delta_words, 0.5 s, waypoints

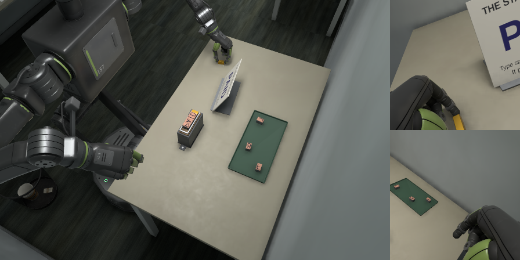R -197 703 345, 5 94 33, 99 0 -16, 32, tips 15 14 124, 15 79 126, 6 44 74, -10 40 66, -22 39 59. L 97 1057 1030, -7 96 -27, -97 0 24, 13, tips 15 -26 124, 15 -64 125, 6 -43 73, -10 -40 65, -21 -39 59. Base. Camera 1079, -2 85 52, 100 3 0

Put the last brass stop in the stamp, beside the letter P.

R right 0 open 1t500500500m500499500r500500500l500500500 L left 7 up 26 near 18 tipaway 0 close 13t501488497i502512497m500500495r500500495l500499496 B500500500
